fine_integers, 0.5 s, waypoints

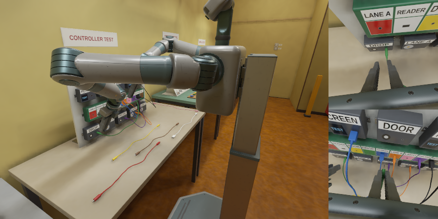R 600 12 262, 50 0 -87, 0 -100 0, 9. L 626 241 116, 50 4 -87, 8 -100 0, 23. Base. Camera -108 846 564, 45 -82 -35, -88 -48 1
60043,1171,26176,30343,28,8101,948,62607,24134,11630,-30128,-1200,-8057,2346,0,0,0

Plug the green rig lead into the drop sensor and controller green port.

59380,4910,26985,30407,9,8116,0,52338,34555,10965,-27499,-8832,-7401,2346,0,1,-2
